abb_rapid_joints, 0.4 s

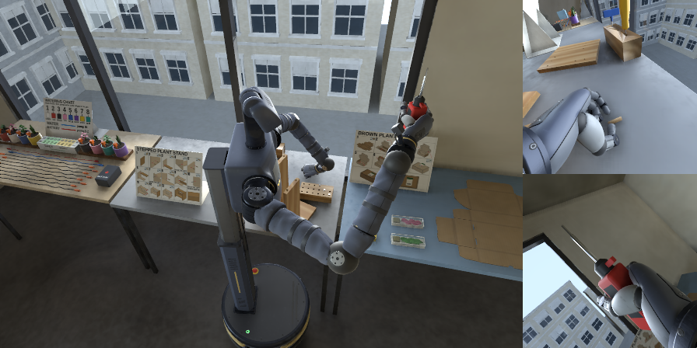R joints 85 38 -42 95 104 -32 68, 549 -49 1626, -15 99 8, 95 13 28, 0, tips 24 33 125, 21 47 113, 6 33 95, -8 32 95, -26 44 104. L joints 27 60 -76 79 -125 88 29, 271 538 805, 7 42 -90, 99 -17 0, 9, tips 17 -30 106, 18 -65 108, 7 -43 74, -10 -40 66, -22 -39 60. Torso joints 859. Base. Camera 222 -1012 2225, -12 73 -67, 99 9 -8
T_ROB_R: MoveAbsJ [84.8,38.4,-42.3,94.7,104.3,-32.2,68.3], vmax, fine, tool0;
T_ROB_R: g_MoveTo 0.0;
T_ROB_R: Set_thumb [23.7,33.3,124.6];
T_ROB_R: Set_index [20.6,46.9,112.5];
T_ROB_R: Set_middle [5.5,33.0,94.6];
T_ROB_R: Set_ring [-7.9,32.1,94.5];
T_ROB_R: Set_little [-26.2,43.5,104.0];
T_ROB_L: MoveAbsJ [27.4,60.2,-76.0,79.1,-125.5,87.8,28.7], vmax, fine, tool0;
T_ROB_L: g_MoveTo 9.5;
T_ROB_L: Set_thumb [17.0,-29.5,106.4];
T_ROB_L: Set_index [17.6,-64.7,108.2];
T_ROB_L: Set_middle [6.6,-43.3,73.7];
T_ROB_L: Set_ring [-9.8,-39.9,66.1];
T_ROB_L: Set_little [-21.6,-38.8,59.6];
Set_torso [859.4];
Set_base [0.0,0.0,0.0];

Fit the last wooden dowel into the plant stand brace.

T_ROB_R: MoveAbsJ [85.1,38.4,-42.3,94.7,104.3,-32.5,68.2], vmax, fine, tool0;
T_ROB_R: Set_thumb [20.2,53.7,119.3];
T_ROB_R: Set_index [19.4,32.9,104.2];
T_ROB_R: Set_middle [6.1,26.0,77.7];
T_ROB_R: Set_ring [-5.9,25.0,84.7];
T_ROB_R: Set_little [-16.8,35.7,98.3];
T_ROB_L: MoveAbsJ [27.3,59.9,-76.2,78.8,-126.1,87.8,29.2], vmax, fine, tool0;
T_ROB_L: g_MoveTo 9.6;
T_ROB_L: Set_thumb [17.0,-29.3,106.4];
T_ROB_L: Set_middle [6.6,-43.2,73.0];
T_ROB_L: Set_ring [-9.9,-39.9,66.2];
T_ROB_L: Set_little [-21.4,-38.7,59.6];
